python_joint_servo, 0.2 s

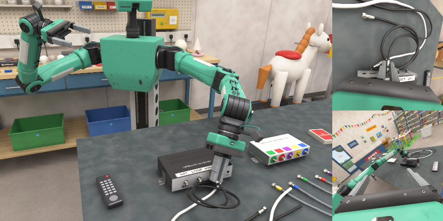R joints 73 26 -32 101 -73 66 1, 564 -12 378, 4 98 -19, 95 -10 -31, 110. L joints 83 49 -73 47 90 -66 34, 818 551 38, 49 -15 -86, 53 -74 43, 11. Torso joints 512. Camera 1405 549 492, -89 -23 -40, -25 97 1
right.servo_j([1.279, 0.451, -0.556, 1.767, -1.276, 1.156, 0.025])
right.gripper.move(0.110)
left.servo_j([1.442, 0.857, -1.269, 0.821, 1.563, -1.156, 0.600])
left.gripper.move(0.011)
torso.move(0.512)

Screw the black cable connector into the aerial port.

right.servo_j([1.277, 0.452, -0.555, 1.767, -1.275, 1.157, 0.024])
left.servo_j([1.363, 0.902, -1.166, 0.838, 1.699, -1.087, 0.543])
left.gripper.move(0.026)
